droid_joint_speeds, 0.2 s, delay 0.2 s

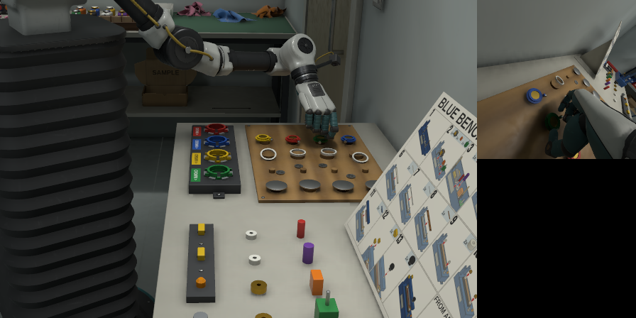R joints 35 5 48 -33 -87 97, 526 -392 16, 0 0 -100, -13 -99 0, 23, tips 16 21 107, 16 74 107, 6 44 74, -10 40 66, -21 39 60. Torso joints 457. Base. Camera -411 -1452 551, 50 77 -39, 84 -54 2

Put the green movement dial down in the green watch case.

[0.01, -0.01, -0.03, -0.01, 0.02, 0.02, 0.81, 0.002, 0.013, 0.000, -0.001, -0.005, -0.001, 0.000, 0.000, 0.000, 0.000, 0.000, 0.000, 0.000, 0.000, 0.000, 0.000, 0.000, 0.000, 0.00]
